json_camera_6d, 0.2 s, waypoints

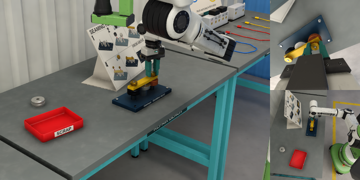R 75 -76 1785, -1 90 43, 86 -21 47, 29. Base. Camera 797, 1 -90 -43
{"arm": {"position": [0.075, -0.076, 1.785], "rotation": [-0.515, -0.373, 0.772, 0.857, -0.209, 0.471], "gripper": 0.029}, "base": [0.000, 0.000, 0.000]}

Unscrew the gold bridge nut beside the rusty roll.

{"arm": {"position": [0.075, -0.077, 1.786], "rotation": [-0.857, -0.237, 0.458, 0.515, -0.366, 0.775], "gripper": 0.017}, "base": [0.000, 0.000, 0.000]}
